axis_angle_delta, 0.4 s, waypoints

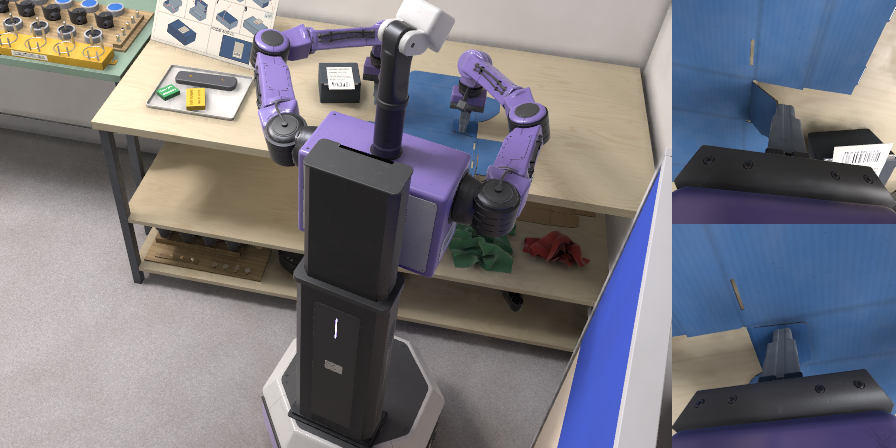R 620 -35 761, 1 0 -100, -24 97 0, 0. L 558 212 813, -1 1 -100, -24 97 1, 0. Base. Camera -1126 -387 2081, 65 27 -71, 42 -90 4

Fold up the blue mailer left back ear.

right position: 0.0 0.1 -0.6; rotation: 0.27 0.88 0.38 0.4
left position: 1.4 -5.3 -0.6; rotation: -0.87 -0.36 -0.34 0.5
base: 0.0 0.0 0.0
